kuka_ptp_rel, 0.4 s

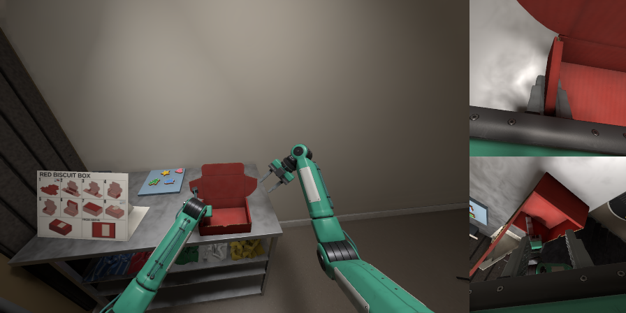R joints 44 15 -4 80 63 -114 70, 670 -212 1054, -2 66 -76, -71 -54 -46, 48. L joints 27 8 -33 92 4 -81 31, 680 95 885, 56 -1 -83, -3 -100 -1, 9. Torso joints 731. Base. Camera 142 -11 1544, 85 -9 -52, -11 -99 0

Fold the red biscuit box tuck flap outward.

R: PTP_REL {A1 2.18, A2 4.32, A3 -3.75, A4 -6.44, A5 16.22, A6 5.91, A7 11.61}
R: GRIP(51.4)
L: PTP_REL {A1 0.08, A2 0.01, A3 0.03, A4 0.18, A5 0.05, A6 -0.24, A7 -0.03}
L: GRIP(4.3)
SET_torso({t1 -1.8})
